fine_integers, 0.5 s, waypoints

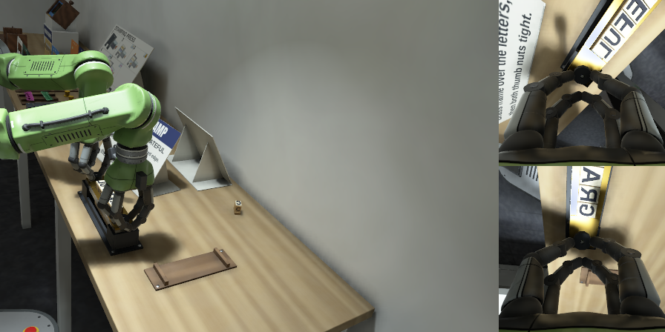R 420 -139 72, 0 0 -100, 86 52 0, 20, tips 18 -17 146, 18 19 146, -18 5 145, -18 -4 145. L 318 72 71, 0 0 -100, -54 -84 0, 21, tips 20 18 146, 18 -18 146, -18 -5 145, -18 5 145. Base. Camera 442 -907 600, 25 87 -43, 97 -19 18
42016,-13916,7173,-15457,-27325,31,2044,1775,-1737,14562,1842,1907,14569,-1842,495,14502,-1842,-438,14536,31846,7179,7094,-30130,8882,73,2056,1992,1843,14567,1842,-1814,14601,-1842,-468,14497,-1842,469,14495,0,0,0

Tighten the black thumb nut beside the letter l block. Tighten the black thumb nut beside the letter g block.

41743,-14098,7194,-18279,-25509,27,554,1833,818,13296,1842,-1789,12507,-1842,-2850,12062,-1842,3003,11995,32139,7517,7148,-28895,12413,57,575,1875,-775,13215,1842,2015,12426,-1842,2863,12070,-1842,-2861,12069,2,10,4
